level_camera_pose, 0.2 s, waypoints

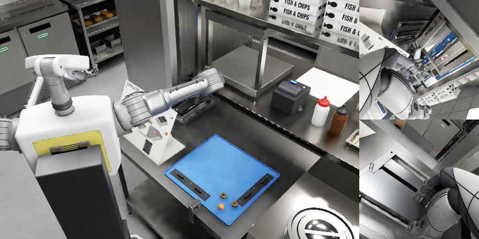R 21 1167 1543, 0 100 0, -71 0 71, 37, tips 14 24 134, 26 77 135, 7 77 136, -11 47 60. L -515 858 1495, 77 -62 10, -61 -78 -13, 50, tips 13 -17 134, 26 -84 135, 7 -84 135, -11 -44 71. Base. Camera 2113, -3 65 76, 100 5 0
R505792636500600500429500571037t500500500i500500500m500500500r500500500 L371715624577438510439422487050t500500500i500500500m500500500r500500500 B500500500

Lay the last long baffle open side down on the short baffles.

R505792636500600500430500571022t500517496i498492499m499492498 Li500499500m500499500
